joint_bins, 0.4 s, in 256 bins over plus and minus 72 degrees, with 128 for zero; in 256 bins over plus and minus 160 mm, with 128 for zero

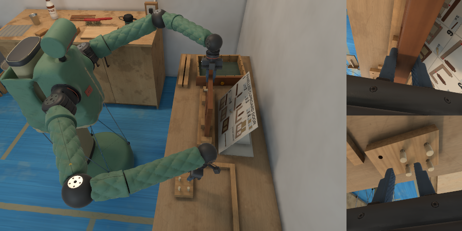R joints 106 63 -109 89 106 -101 -149, 755 -525 96, -31 2 -95, -8 -100 0, 34. L joints 108 23 -94 79 -65 83 -39, 875 -29 271, -2 -27 -96, 100 -8 0, 24. Torso joints 499. Base. Camera 721 -1030 1096, -4 66 -75, 100 3 -3

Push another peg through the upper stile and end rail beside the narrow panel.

123 128 128 128 126 132 128 78 128 128 128 128 128 128 128 0 128 128 128 128
